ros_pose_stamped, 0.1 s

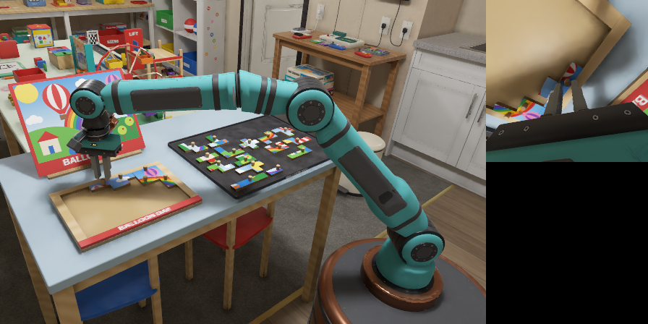R 319 926 833, 0 0 -100, 38 92 0, 18. Camera -649 838 1422, 82 -28 -50, -29 -96 6
pose: {position: {x: 0.3189, y: 0.9264, z: 0.8331}, orientation: {x: -0.196, y: -0.981, z: -0.001, w: 0.001}}
gripper: {position: 0.0178}

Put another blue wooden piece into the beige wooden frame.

pose: {position: {x: 0.3273, y: 0.8908, z: 0.8572}, orientation: {x: -0.175, y: -0.985, z: 0.000, w: 0.001}}
gripper: {position: 0.0218}
